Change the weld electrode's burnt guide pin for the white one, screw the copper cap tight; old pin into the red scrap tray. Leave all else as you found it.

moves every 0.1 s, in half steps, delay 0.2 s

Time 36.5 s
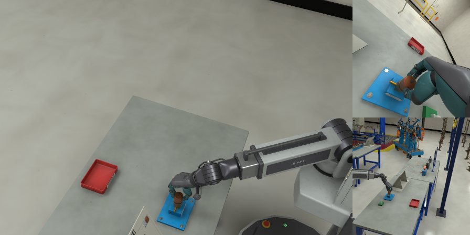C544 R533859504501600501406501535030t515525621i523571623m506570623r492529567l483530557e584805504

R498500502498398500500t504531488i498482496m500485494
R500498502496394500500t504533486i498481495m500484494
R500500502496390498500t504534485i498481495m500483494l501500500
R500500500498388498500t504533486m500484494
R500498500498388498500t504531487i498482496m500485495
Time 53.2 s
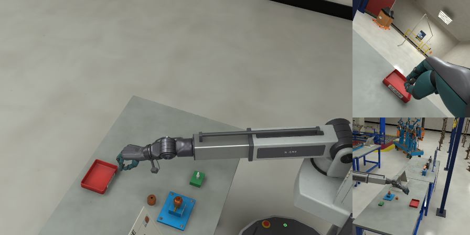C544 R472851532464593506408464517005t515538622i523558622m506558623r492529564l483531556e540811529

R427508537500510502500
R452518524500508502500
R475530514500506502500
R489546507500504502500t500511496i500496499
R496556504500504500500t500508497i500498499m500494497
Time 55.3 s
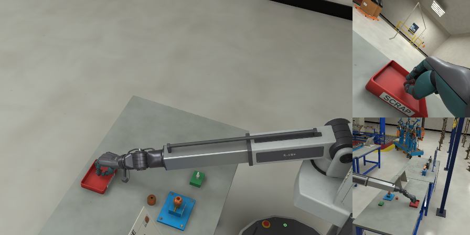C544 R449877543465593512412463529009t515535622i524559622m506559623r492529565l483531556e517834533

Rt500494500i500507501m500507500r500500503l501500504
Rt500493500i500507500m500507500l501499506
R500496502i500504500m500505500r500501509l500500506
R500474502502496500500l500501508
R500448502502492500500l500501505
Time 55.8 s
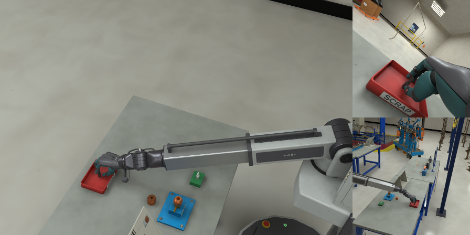C544 R449877543465593512412463529021t515530622i524566623m506565623r492529567l483531559e517834533

R506430501504486500500r499502505l499501507
R512424503506480497500r499501503l500501502
R526440504506476497500r500501503l500501502
R545462504506476497500l500501502
R571482506508474497500
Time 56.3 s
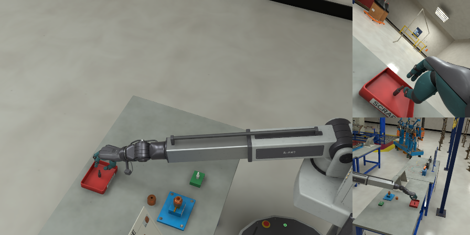C544 R450864543465593511409463519025t515527622i524567623m506567623r491531577l482532568e519822535

R597492506510470497500l500500502
R609498504510468497500
R611500506510468497500
R611500506510468495500l500500501
R613502506510468495500
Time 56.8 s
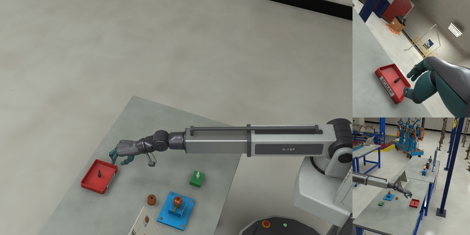C544 R471858543464593510407465492025t515527622i524567623m506567623r492531578l482532570e539816543

R613502504510468495500
R611502506510468495500
R611502506510468495500
R611504506510468495500
R613504506509468493500
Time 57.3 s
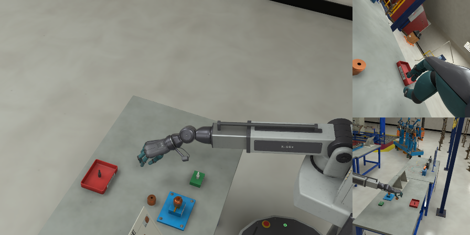C544 R501858544464593508413469462025t515527622i524567623m506567623r492531578l482532570e566814550

R611502506507468491500
R603500507505470484500
R595502506504472476500
R583502507503474470500
R573502508501478466500
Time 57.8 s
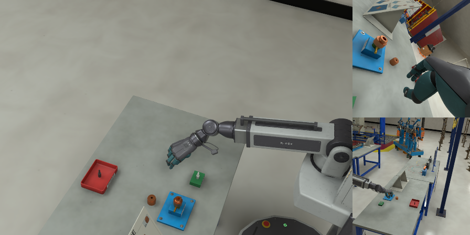C544 R530858544467594505426478436025t515527622i524567623m506567623r492531578l482532570e589811556

R567506508499478464500
R565510506497478468500
R551516506498480476500
R535524505499484484500
R520530504499488488500
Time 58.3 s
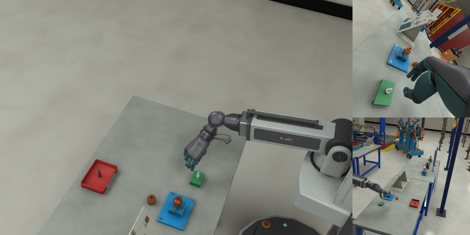C544 R551859545492600501439496421025t515527622i524567623m506567623r492531578l482532570e593806561

R512528503499490492500
R506518503
hold
hold
R498500502
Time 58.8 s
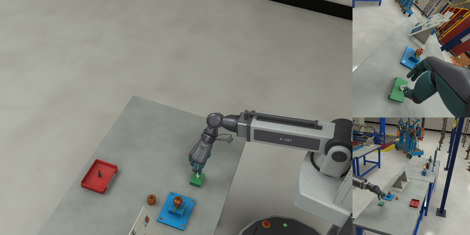C544 R557865545500600500448500415025t515527622i524567623m506567623r492531578l482532570e592810563

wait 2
R496520504
R493538507
R493544507
R496542504
R500534502
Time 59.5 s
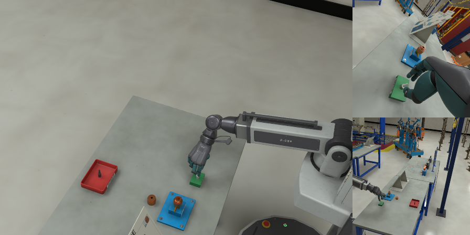C544 R557869546500600500448500415025t515527622i524567623m506567623r492531578l482532570e591813564

R500522502
R500510502
hold
hold
Rt500501500i500498500m500498500
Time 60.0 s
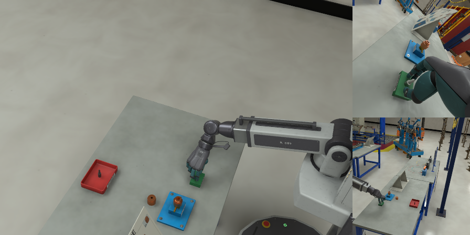C544 R556877546500600500448500415025t515527622i524567623m506567623r492531578l482532570e590820564

Rt500505500i500495500m500495500
Ri500495500
Rt500504500i500495499m500495500
Rt500504500i500495499m500495500
Rt500504500m500495500
Rt500504500i500499500m500496500
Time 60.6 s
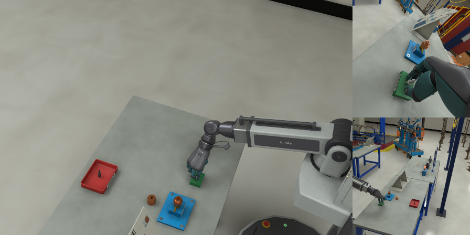C544 R556877546500600500448500415015t515532622i524562623m506562623r492531578l482532570e590820564

Rt500504500
Rt500499500i500499500m500499500
Rt500502499i499500500m500498499
Rt501507497i499497499m500495498r500500498l501500499
Rt501513496i499495499m499493497r500499496l501499496
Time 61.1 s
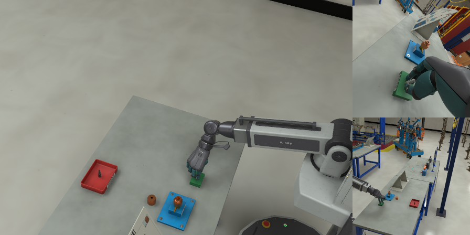C544 R556877546500600500448500415009t515535622i524559622m506558623r492531578l482532570e590820564

Rt501514495i499494498m499493497l502499496
Rt500508497i500496499m500495498r500499496l502499496
Rr500499496l502500496
Ri499496499m500495498r500499496l501499496
Rr500499496l501499496
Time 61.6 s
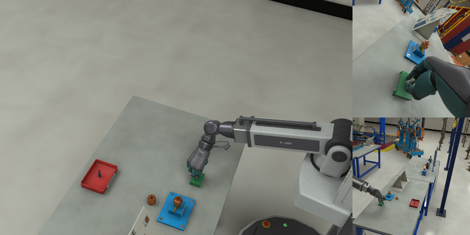C544 R556877546500600500448500415006t515537621i524559622m506557623r492530575l483531566e590820564

R500496502r500499496l500499496
R500478502r500499496
R498456502r500499496l500500498
R498430502r500499496l500501498
R500412502
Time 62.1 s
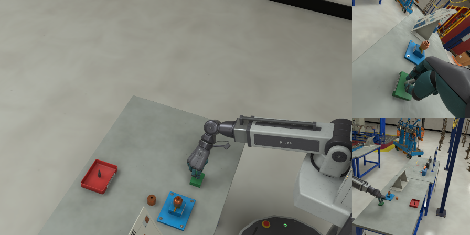C544 R556875546500600500448500415006t515537621i523559622m506557623r492529569l483530560e590818564

R500408502t500510497i499495499r500500497l500501499
R498418500t501511496m500494497
R495442494498498500500t501512496i499494498
R491466487498496500500r499501498
R479484470500492500500l501500500
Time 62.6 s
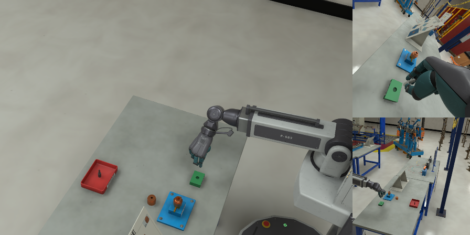C544 R556853546500600500448500415006t515537621i523558622m506557623r492528565l483531557e591800563

R470492450500488500500t500507497i500496499m499496498
R460498429500484500500
R452500416498482500500i499496499r500500498
R448500410498480500500t500508497m500495498
R448498408498482500500t500509497i499495499
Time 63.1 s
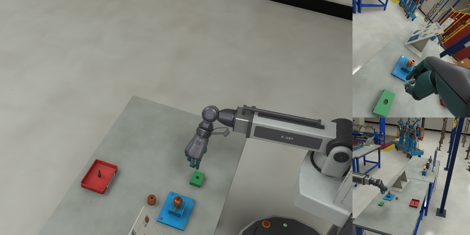C544 R550848535500600501456501410006t515537621i524558622m506557623r492529564l483531556e583796555

R450498408498482500500t500511497m500494498
R452500416498484500500t501511496i499494498
R465504439498488502500t501512496i499493498m499492497
R479508466498494502500
R490512483
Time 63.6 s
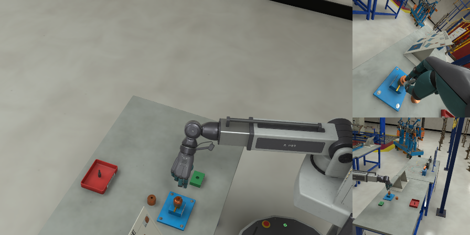C544 R536849510501600501471501404005t515537622i524558622m506557623r492528564l483531556e565797536

R495514492498498500500t500508497i499496499m500495498
R498516496
R498514500
hold
hold
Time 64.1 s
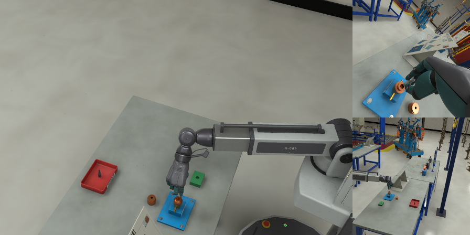C544 R533852504500600500475500403005t515537622i524558622m506556623r492528564l483531556e561800532

R500500502
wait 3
R498502502
R498506502
R498508502
R498510502
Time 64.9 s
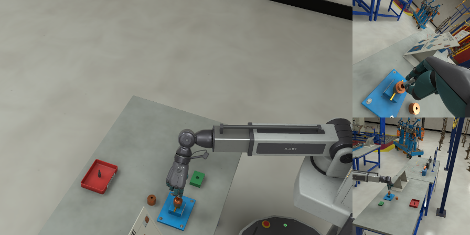C544 R533853504500600500475500403005t515537622i524558622m506556623r492528564l483531556e561801532

R498510502
R498510502
R500510502
R500508502
R500508502
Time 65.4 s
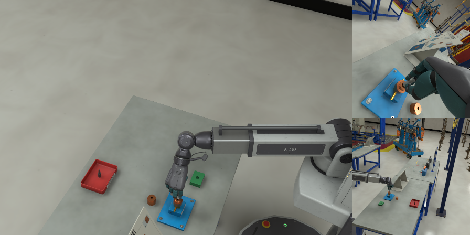C544 R533856504500600500475500403005t515537622i524558622m506556623r492528564l483531556e561803532

R500510504
R500510504
R500510502
R500510502
R498510502
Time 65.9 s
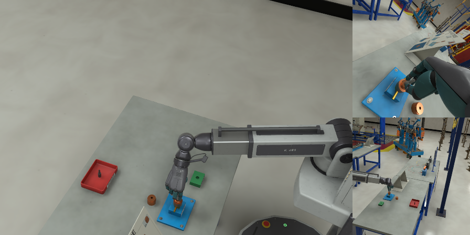C544 R533859504500600500475500403005t515537622i524558622m506556623r492528564l483531556e561805532

R498506502
R500498502t501510497i498495499
hold
hold
hold
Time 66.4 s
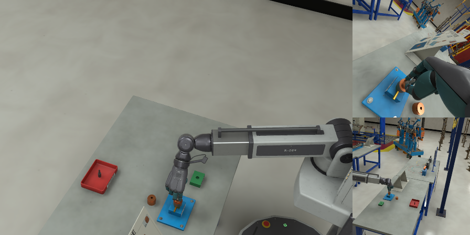C544 R533860504500600500475500403005t515537622i524557622m506556623r492528564l483531556e561806532

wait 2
Rt500507498i499497499m500497499r500500499
R498498502t500502500i500499500m500499500r500500499l500500501
Rt500499500i500501500m500501500r499500500l499500500
Rr499500500l501500500
Rt500499499i500501500m500501499r500500499l501500500
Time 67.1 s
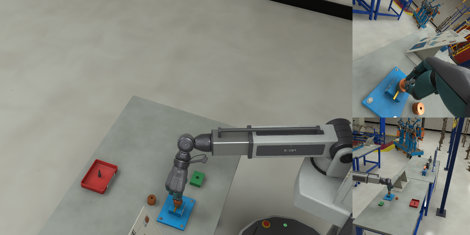C544 R533860504500600500475500403006t515536622i523558622m506556623r492528564l483531556e561806532

Ri500501500m500501499r501500500l501500500
Rt500497500i500504501m500504500
R500498502t500499500i500504501m500504500r500500503l500500502
R500484502t500497500i500504500m500505500r499501505l500501504
R500464502500502500500t500494500i500506500m500507500r499501505l500500505
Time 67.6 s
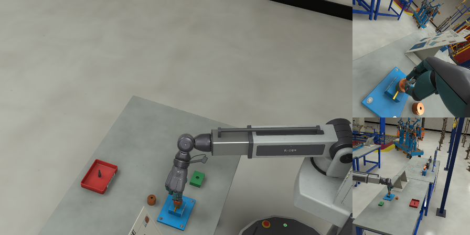C544 R533860504500600500475500403011t515534622i523560622m506559623r493528564l483531556e561806532

R496450504500504500500t500491500i500508500m500509500l500500509
R492448505500506500500t500489500i500510500m501511500r499502505l500500505
R485460507500508500500t500489500i500511499m501511500r500502505l500501508
R475472512500510500500t500489500i500511499m500511500r500502504l500501506
R452484520500516500500i500508499m500508500r500501503l500501505
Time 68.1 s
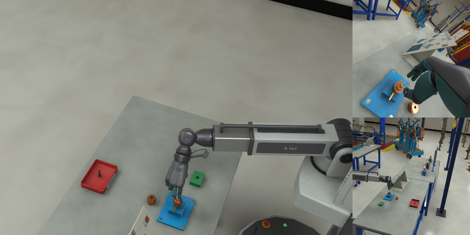C544 R532850504500600500472500404031t515524622i523571624m506571623r492530572l483531564e561798532

R424494531500524500500r500500502
R413500534500526500500l500501502
R415502534500524500500
R434508528500520502500
R458518520500516502500
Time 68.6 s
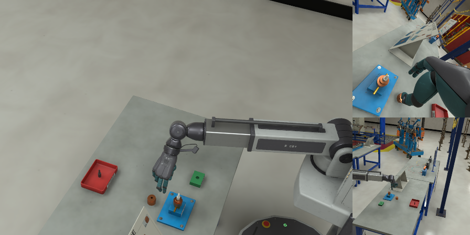C544 R517847510501600500456500410053t515514622i523582623m506582623r492532578l482532570e550795536

R479536510500514502500
R488556505500514502500
R496568504500514502500
R498570504500512500500
R500562502500512500500
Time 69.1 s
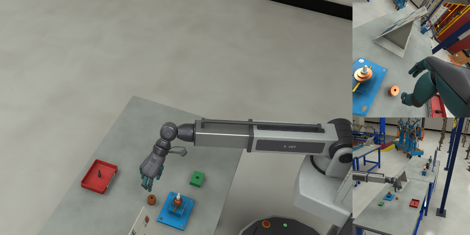C544 R506854514501600500443500418053t515514622i523582623m506582623r492532578l482532570e544802538

R500548500500510502500
R502526502
R502510502
R500500502500500500500
hold
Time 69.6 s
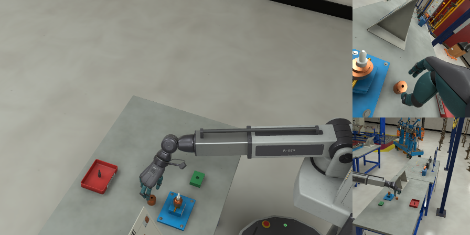C544 R506869514500600500436500423053t515514622i523582623m506582623r492532578l482532570e546814537

hold
R498518502i500499500m500499500
R498536500t500501500
R498544500t501509499i500495500m500496499r500499498l501500499
R498540500t500501500i500498500m500499500r499500500l500500501
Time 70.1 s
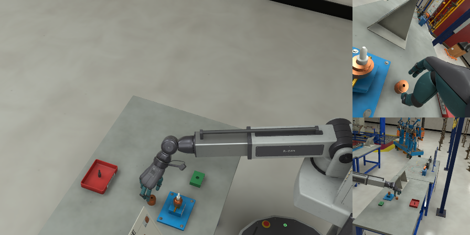C544 R506872514500600500436500423053t515514622i523581623m506582623r492532578l482532570e546816537

R498530500t500504500i500497500m500497500
R498522502t501513498i500493500m500493499r500499497l501500498
Rt500498500i501500500m500500501r501500500l501500500
R500502502i500503500m500502500
Rt499495501i500499500m500500501r500500501
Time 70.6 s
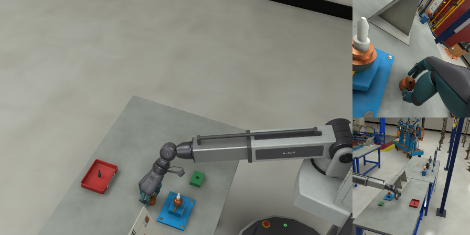C544 R505880514500600500436500423037t515523621i524575623m506576622r491531577l482532569e545824536

Rt500498500i500495500m500495500
Rt500499500i500495500m500491500
Ri500495500m500495500
Ri500495500m500495500
Rt501518496i499492498m500492497r500500498l500500499
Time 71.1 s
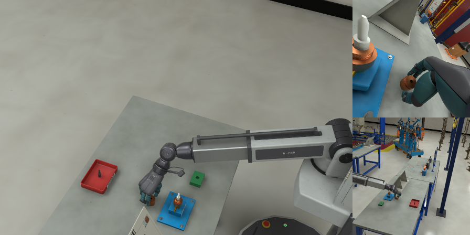C544 R505880513500600500436500423040t515517622i524573623m506572623r492531578l482532570e545824536

Rt504536488i498484496m499484494r500499496l501500497
Rt506546478i497478493m499479490r500499496l502499496
Rt505542479i497477493m499479490r500499496l502499496
Rt505543478i497474491m499476488r500499496l502499496
Rt505541480i497474492m500477489r500499496l501499496
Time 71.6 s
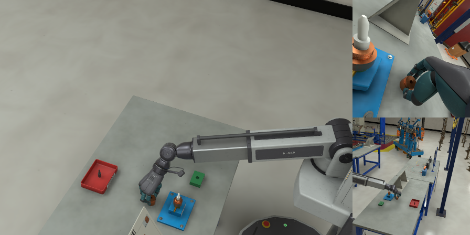C544 R505881513500600500436500424029t516525621i524569622m506568622r492530575l483531566e545824536

Rt504536483i497476493m502480491r500499496l501499496
Rt503531487i497482495m504486494r500499496l501500497
R500496502t501525491i497486497m500489496r500499496l500500497
R500474502500492500500t500516495i497490498m501494498r500499496
R500450502500484500500t499511497i497493499m501496499r500499496l500500498
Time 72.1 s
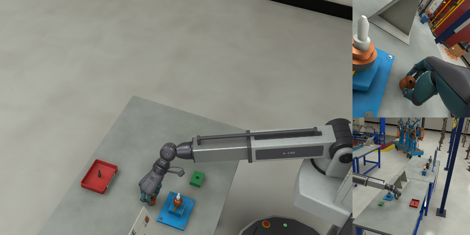C544 R505880513500600500436500423028t516524621i525568623m505566622r492529570l484530560e545824536

R498436502500474500500t499508498i497494499m501497499r500500496l500501498
R498432502498468500500t499509498i498491498m501495499
R500432502498464498500t500514497i498490498m501493498
R500432502500462498500t502522493i498486497m500489496r500501498
R498432502500462500500t503527490i498486496m500488495
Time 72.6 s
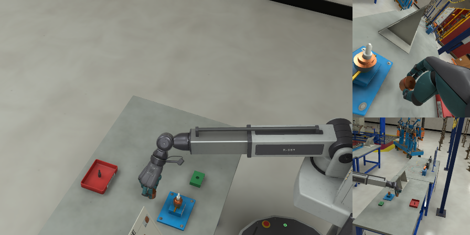C544 R505866513500600500453500412030t514522622i524568623m506567622r492528565l483531557e541814538

R500432502500462500500t503527491
R502436502500464498500t503525492r499500498
R504444502500466498500
R512460499500470498500t503526491i497486497
R522474494500472498500
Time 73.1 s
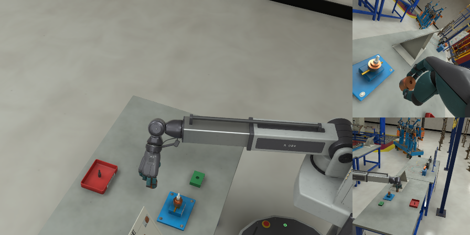C544 R506849513500600500486500401029t514523622i524567622m506567622r492529564l483531556e532798540

R533486489500470500500t503525492i497487497m500489496
R545492484498466500500t503523492m500490496
R553496481498464498500t503522493i498488497m500491497
R555498481500462498500t502520494i498489497m500492497
R555500483500462498500
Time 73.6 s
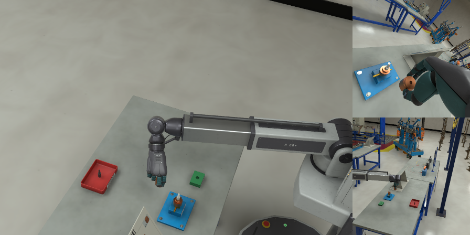C544 R514844510500600500516500401029t515523622i524568623m506567622r492529564l483531556e531793537

R553500481500462500500t502519494
R549502484500466500500t502521494m500491497
R541504486500470498500t502524492i498486497m500489496
R529508491500476498500t503526491i498485497m500488496
R518510494500482498500
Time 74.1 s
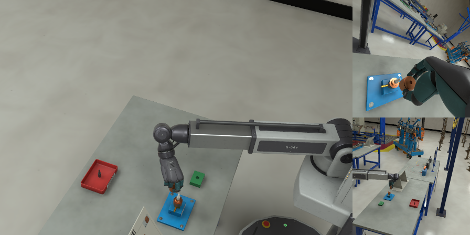C544 R528844505499600500548500412030t515523622i524568623m506567622r492529564l483531556e537793529

R510510499500488498500
R506510499500492500500t502523492i497486496m500489496
R504508500500494500500t502521494i498488497m500491497
R502502502t502518495i498490498m500492497
Rt502517495
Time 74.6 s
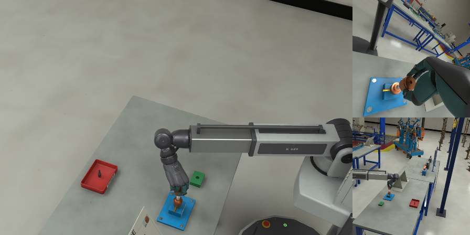C544 R532847503500600500559500419029t515523621i524568623m506567623r492529564l483531556e538795525

Rm500493497
Rt501516496
hold
Rt501518495i498489497m500492497
R500502502t502520494i498489497
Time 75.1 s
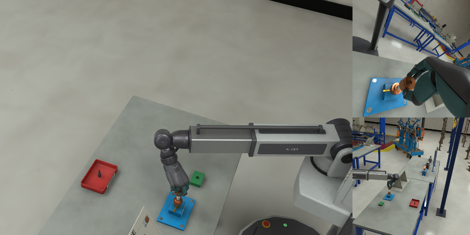C544 R532847503500600500560500420030t515523622i524568623m506567622r492529564l483531556e538796525

R500508502
R502510502t502523493i498487497m500490497
R502508502t503527491i498485497m500489496
R502508502t503528490i498484496m500488496
R502508502t503526491
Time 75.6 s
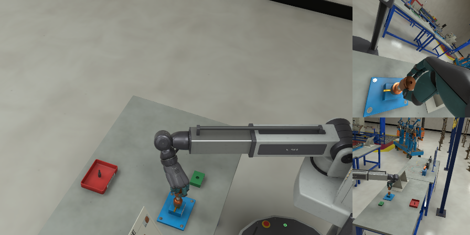C544 R533849503500600500560500420029t515523622i524568623m506567622r492529564l483531556e538797525

R500510502t502524492i497486496m500489496
R500510502t502522493i497487497m500490497
R500510502t502519494i497490498m501492497
R500508502t502518495m501493498
R500508502t501516496
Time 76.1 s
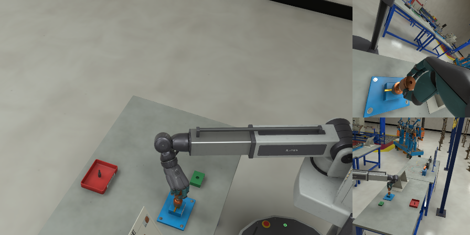C544 R533852503500600500560500420029t515523622i524568623m506567623r492529564l483531556e538800525

R500508502t501515496i499490498m500494498
R500508502t501514496i499491498
R500508502t501513496m500495498
R500510502t501514496m500494498
R500510502t501517495i498489498m500493498
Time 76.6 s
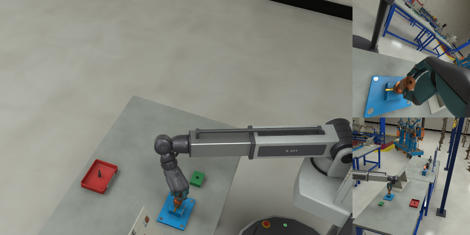C544 R533855503500600500560500420030t515523622i524568623m506567623r492529564l483531556e538802525

R500508502t502522493i498487497m500490497
R500508502t502524492i498486497m500490496
R500510502t502523492
R500510502t502522493i497487497
R498508502t502520494m500491497
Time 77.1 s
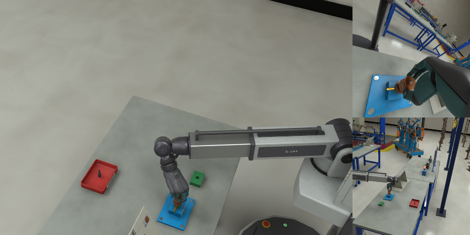C544 R533858503500600500560500420029t515523621i524568623m506567623r492529564l483531556e538804525

R500508502
R500498502t501520494i498489497m500493497
hold
Rt502520494
Rm500493498
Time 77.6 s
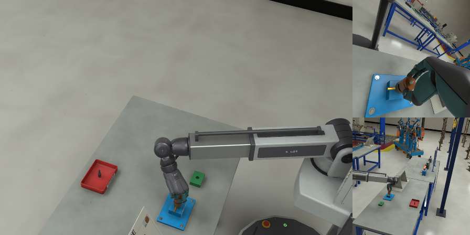C544 R533859503500600500560500420030t515523622i523568623m506567622r492529564l483531556e538806525

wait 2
R498498500500518500500t502524492i498487497m500490497r500500499
R498498500500538500500t502527491i498485496m500489496
R498500502500562500500
R498500502500582500500t502526491
R498500502500594502500
R498500502500600502500
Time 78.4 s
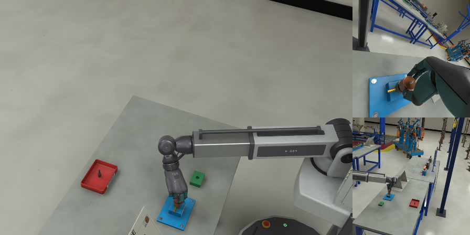C544 R533859503501600500536500407029t515523622i524568623m506566622r492529564l483531556e544806528

R498500502498602502500t502525491i498487497m500491497
R498500504498602502500
R498500504500602502500
R498500504502604502500t502524492i498488497m500492497
R500500504500602502500t502523493
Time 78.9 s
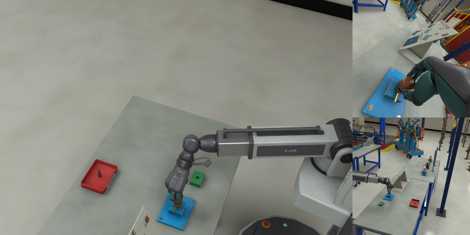C544 R532859503501600500448500415029t514522621i524567623m506566622r492529564l483531556e568805530

R500500504500602502500t503522493
R500500504502600500500i498488497
R500500502502598500500t503521493
R500500502502600502500
R500500504502602500500t504522493
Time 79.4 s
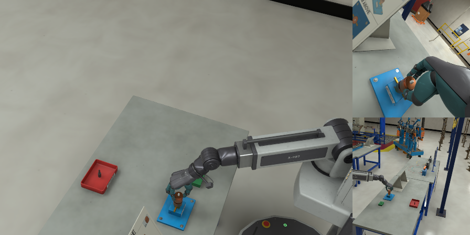C544 R533859504501600499400501493029t514523621i524568623m506567622r492529564l483531556e584805514

R500500504502602500500t505523493i498487497m501490497
R500500504504602498500
R500500502504604498500
R500500502502604498500
R500500502502602498500
